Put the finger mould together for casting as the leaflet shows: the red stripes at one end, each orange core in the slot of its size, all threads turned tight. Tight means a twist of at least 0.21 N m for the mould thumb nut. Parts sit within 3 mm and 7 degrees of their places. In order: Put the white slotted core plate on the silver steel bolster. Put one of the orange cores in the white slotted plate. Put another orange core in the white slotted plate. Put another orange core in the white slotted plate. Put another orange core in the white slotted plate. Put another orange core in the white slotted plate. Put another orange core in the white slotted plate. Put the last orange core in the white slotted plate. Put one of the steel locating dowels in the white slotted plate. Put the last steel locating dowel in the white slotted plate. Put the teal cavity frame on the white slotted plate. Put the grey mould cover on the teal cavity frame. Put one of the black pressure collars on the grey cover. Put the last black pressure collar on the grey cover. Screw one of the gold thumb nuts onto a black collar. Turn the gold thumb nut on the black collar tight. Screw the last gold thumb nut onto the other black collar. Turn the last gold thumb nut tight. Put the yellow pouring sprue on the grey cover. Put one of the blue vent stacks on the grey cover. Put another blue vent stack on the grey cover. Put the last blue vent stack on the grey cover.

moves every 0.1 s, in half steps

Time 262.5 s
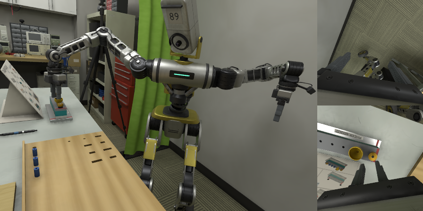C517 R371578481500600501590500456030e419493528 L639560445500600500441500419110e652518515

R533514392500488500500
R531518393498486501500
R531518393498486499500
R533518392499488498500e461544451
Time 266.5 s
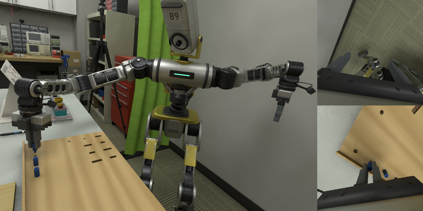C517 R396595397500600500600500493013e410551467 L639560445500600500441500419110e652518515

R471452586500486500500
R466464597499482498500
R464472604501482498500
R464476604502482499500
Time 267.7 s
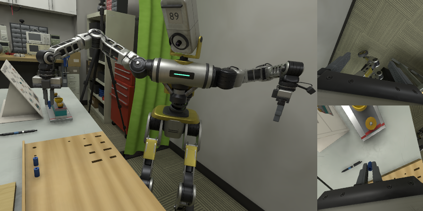C517 R374577461500600500595500532013e412496517 L639560445500600500441500419110e652518515

R464478604500482500500e531488556
R464478604500480500500
R464480604502480499500
R464482604502482499500
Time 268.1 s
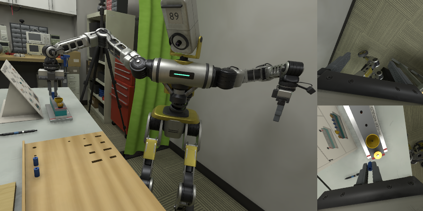C517 R367573484500600500589500545013e418494528 L639560445500600500441500419110e652518515

R464494600502482499500
R467508595500484500500
R474534576501486502500
R481552556501490502500
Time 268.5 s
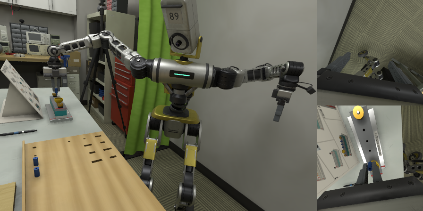C517 R360575503500600499584500555013e421497535 L639560445500600500441500419110e652518515

R488554531502494499500
R493544512
R499524502
hold
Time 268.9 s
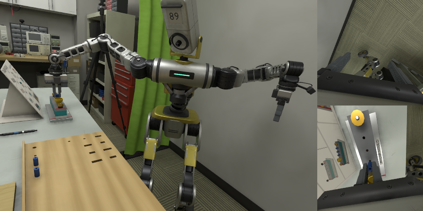C517 R359584507501600500582499557013e419501535 L639560445500600500441500419110e652518515

hold
R500500500
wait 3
R499502498
R499506498
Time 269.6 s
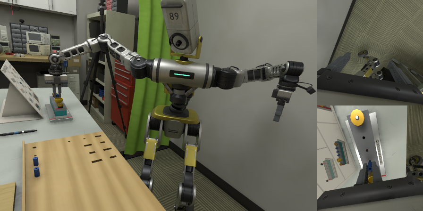C517 R359584507500600500582500557013e419501535 L639560445500600500441500419110e652518515

R500510500
R500510500
R500512500
R500512500
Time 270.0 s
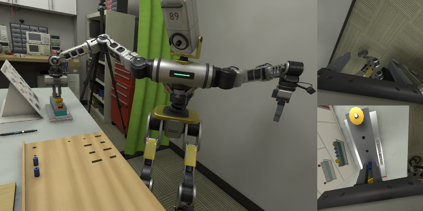C517 R359587507500600500582500557013e419502534 L639560445500600500441500419110e652518515

R500512500
R500510500
R500508500
hold
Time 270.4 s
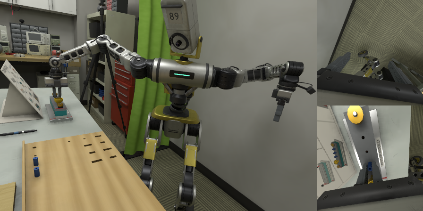C517 R359588507500600500582500557013e418503534 L639560445500600500441500419110e652518515

hold
hold
hold
R500502500501500502511
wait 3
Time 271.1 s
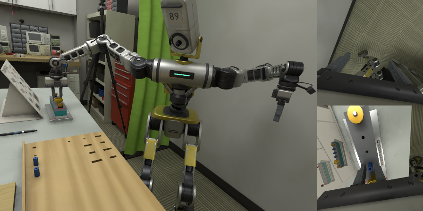C517 R359589507499600500582500557024e418503534 L639560445500600500441500419110e652518515

R500490500
R500474500
R505458488
R513450467
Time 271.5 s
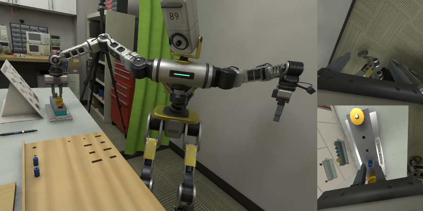C517 R359584506499600500582500557024e419500534 L639560445500600500441500419110e652518515

R524462439499500498506
R532484416e493492483
R536504402
R538512400
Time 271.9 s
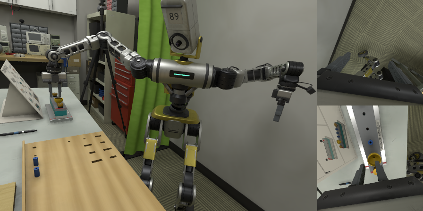C517 R365579490500600500582500557030e418498531 L639560445500600500441500419110e652518515

R539514397
R539514397
R539514399
R539512399
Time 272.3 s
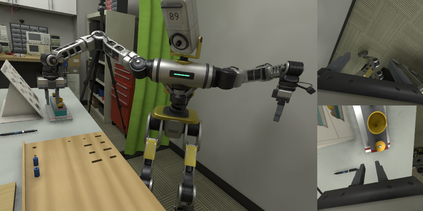C517 R373582469500600500582500557030e413499522 L639560445500600500441500419110e652518515

R539512399
R538512400
R538514400
R539514399
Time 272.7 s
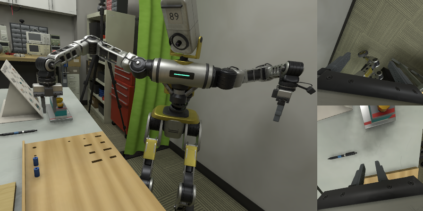C517 R381585447500600500582500557030e406507511 L639560445500600500441500419110e652518515

R539512399
R539512399
R537514398
R537514398e500616413
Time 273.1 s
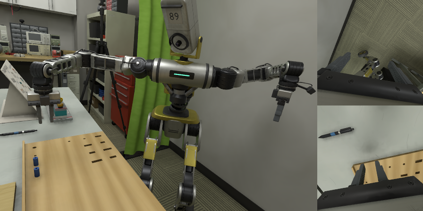C517 R390587425500600500582500557030e401528496 L639560445500600500441500419110e652518515

R539514399
R539512397499498502500
R539514399
R540514401
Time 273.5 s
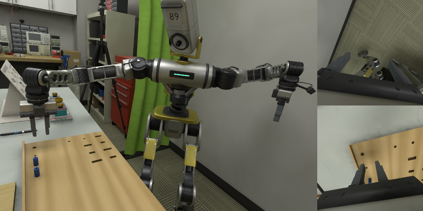C517 R398590404500600500582500557030e406545475 L639560445500600500441500419110e652518515

R537514406
R533516413
R527518428
R519520451
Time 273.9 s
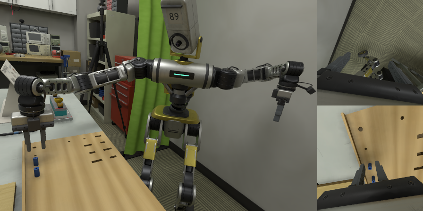C517 R405593385500600500582500557030e415549456 L639560445500600500441500419110e652518515

R509516472
R503508489
hold
hold
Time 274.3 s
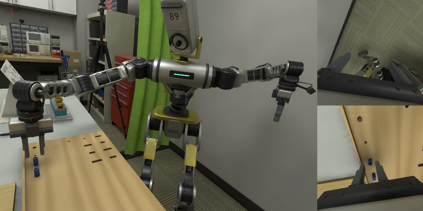C517 R406595382500600500582500558030e417549453 L639560445500600500441500419110e652518515

hold
hold
R500512500
R500526500
R501532502
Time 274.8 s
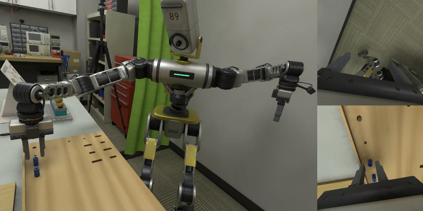C517 R406598382500600500582500557030e417550453 L639560445500600500441500419110e652518515

R500526500
R500518500
R500510500
R500504500
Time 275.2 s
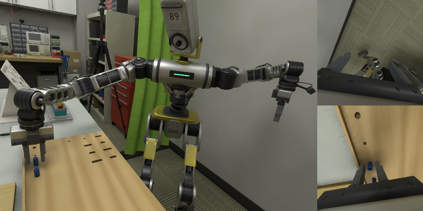C517 R406602382500600500582500558030e418552453 L639560445500600500441500419110e652518515

hold
R500500500501500498470
hold
R500500500500500500500
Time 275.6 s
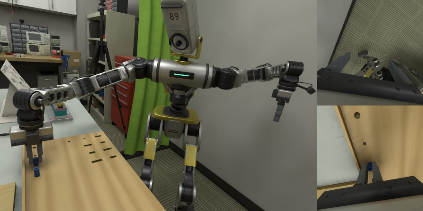C517 R406602382501600500582499557013e418552453 L639560445500600500441500419110e652518515

hold
hold
hold
R500482500
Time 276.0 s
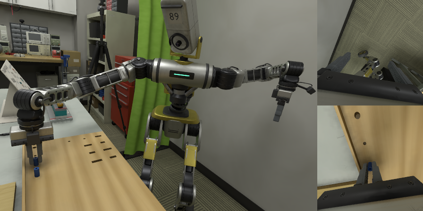C517 R406602382500600500582500557013e418552453 L639560445500600500441500419110e652518515

R498462507
R488446531
R475446559
R466454585
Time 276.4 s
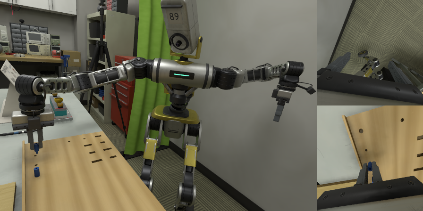C517 R403591390500600500582500558013e413549459 L639560445500600500441500419110e652518515

R461466597
R459476603
R457480604
R457482604
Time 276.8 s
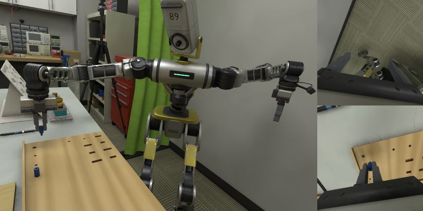C517 R394586412500600500582500558013e403542480 L639560445500600500441500419110e652518515

R457482604
R459480603
R459480603
R459480603
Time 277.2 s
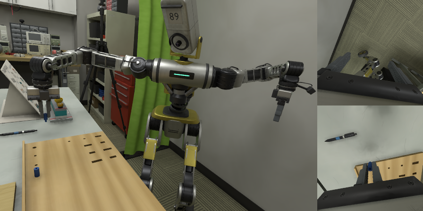C517 R385582434500600500582500558013e402521502 L639560445500600500441500419110e652518515

R459480603
R457480604
R457480604
R457482604
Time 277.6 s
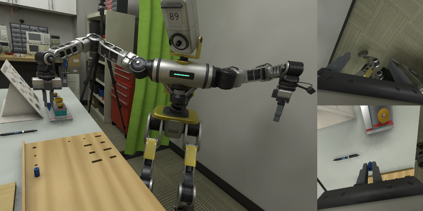C517 R377578456500600500582500557013e409503515 L639560445500600500441500419110e652518515

R459482603
R459482603
R459482603
R457482604
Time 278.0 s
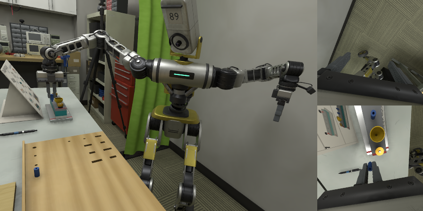C517 R368574479500600500582500557013e416497526 L639560445500600500441500419110e652518515

R457480604
R459482602
R459486602
R461498597
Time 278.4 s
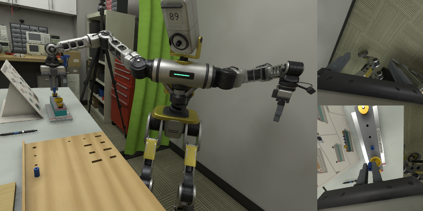C517 R359571500500600500582500557013e420497533 L639560445500600500441500419110e652518515

R463512590
R469536573
R478556554
R488556531
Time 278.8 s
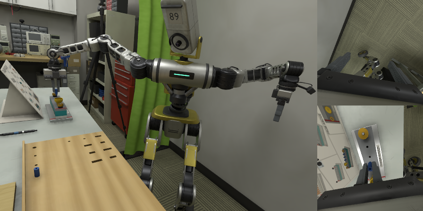C517 R354580515501600500582500557013e419502535 L639560445500600500441500419110e652518515

R495544512
R499524502
hold
hold
hold
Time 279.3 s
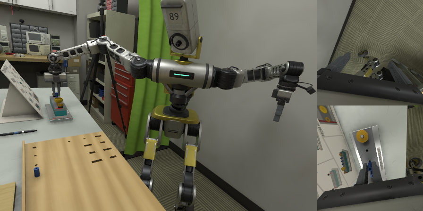C517 R353584515500600500582500557013e418505535 L639560445500600500441500419110e652518515

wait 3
R498502501
R498506501
R499510498
R499510498
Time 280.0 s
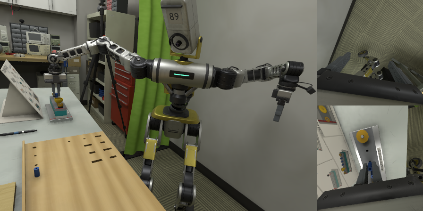C517 R353585515500600500582500557013e418505535 L639560445500600500441500419110e652518515

R500510500
R501512502
R500512500
R500512500
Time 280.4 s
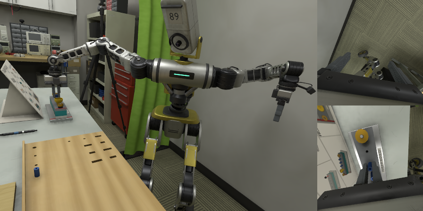C517 R353587515500600500582500557013e417506535 L639560445500600500441500419110e652518515

R500508500
hold
hold
hold
R500500500500500500511
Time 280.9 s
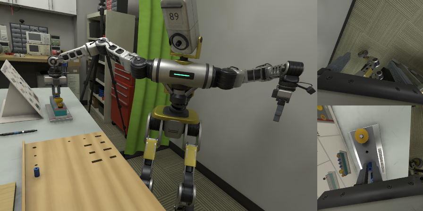C517 R353588515500600500582500557013e417507534 L639560445500600500441500419110e652518515

hold
hold
hold
R500490500
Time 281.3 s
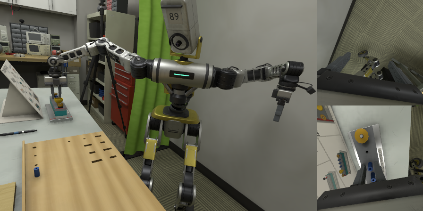C517 R353588515500600500582500557024e417507534 L639560445500600500441500419110e652518515

R500474500
R506460486e510486507
R517454460
R528464431500500500506
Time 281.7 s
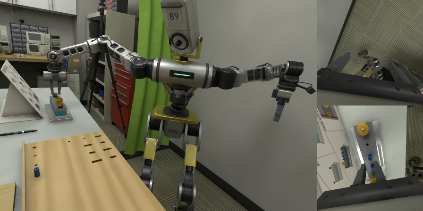C517 R355580510500600500582500557024e419503535 L639560445500600500441500419110e652518515

R538480414500500500500
R543496402
R543504398
R543508398
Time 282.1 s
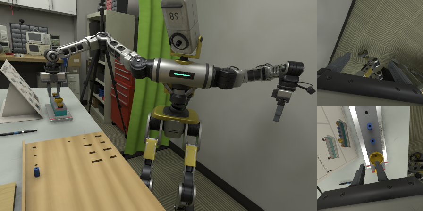C517 R364579489500600500582500557030e418499531 L639560445500600500441500419110e652518515

R544510400
R544510400
R543508398
R543508398e472522460
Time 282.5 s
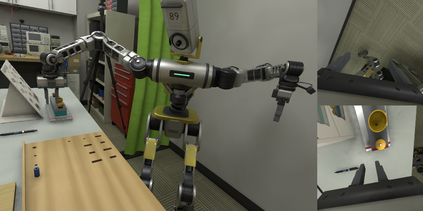C517 R373581467500600500582500557030e413499523 L639560445500600500441500419110e652518515

R544508400e469532457
R544508400
R543510398
R543510398
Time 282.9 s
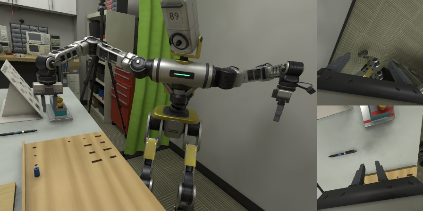C517 R383583446500600500582500558030e406507513 L639560445500600500441500419110e652518515

R544508400
R542508400
R544510400
R543510398
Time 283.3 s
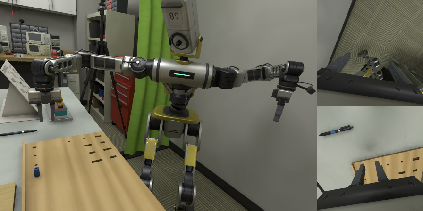C517 R392585424500600500582500557030e401525498 L639560445500600500441500419110e652518515

R541510398
R543510398
R545508397
R545508397
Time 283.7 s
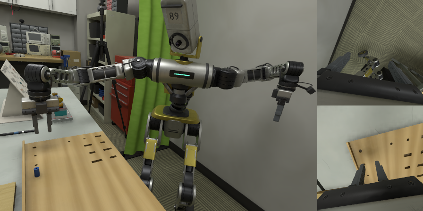C517 R401586403500600500582500557030e405545476 L639560445500600500441500419110e652518515

R544508400
R544510402
R543512402
R540518407
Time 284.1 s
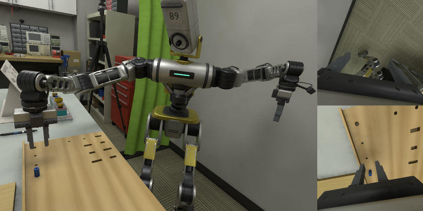C517 R410588382500600501582499557030e416548454 L639560445500600500441500419110e652518515

R536524415
R527530434
R517532460
R507528481
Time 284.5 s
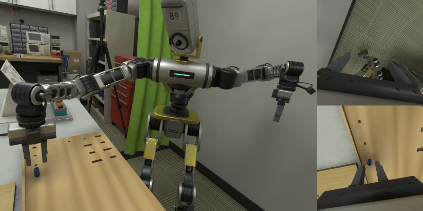C517 R415594370500600501582500557030e427547441 L639560445500600500441500419110e652518515

hold
R498504499
hold
hold
R500500500
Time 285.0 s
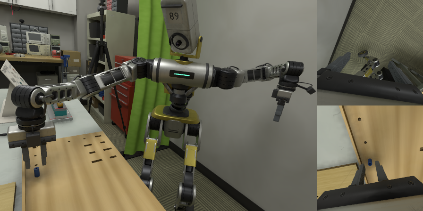C517 R415595369500600500582500558030e427547440 L639560445500600500441500419110e652518515

hold
hold
R500512500
R500524500
R500530500
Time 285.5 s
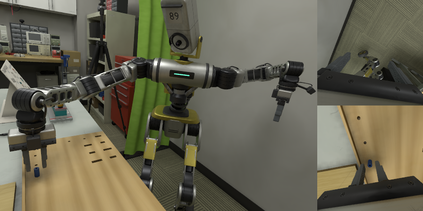C517 R415599369500600500582500557030e428548440 L639560445500600500441500419110e652518515

R500528500
R500520500
R500510500
hold
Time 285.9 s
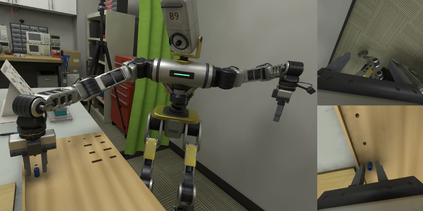C517 R415602369500600500582500557030e428549440 L639560445500600500441500419110e652518515

hold
R500500500500500500470
hold
hold
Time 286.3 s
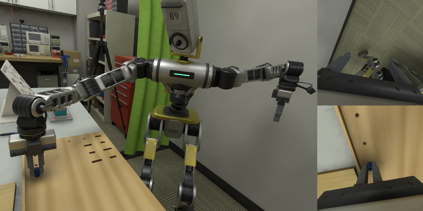C517 R415602369500600500582500557013e428550440 L639560445500600500441500419110e652518515

hold
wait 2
R500482500
R497462505
R486448531
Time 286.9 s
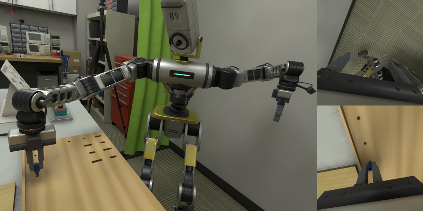C517 R415597370500600500582500558013e427548440 L639560445500600500441500419110e652518515

R472446560
R462456584
R459468595
R455480603
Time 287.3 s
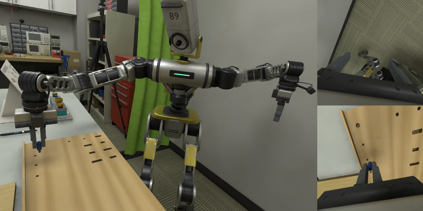C517 R407588388499600499582501558013e414548456 L639560445500600500441500419110e652518515

R453484605
R453484605
R455484605
R453484605
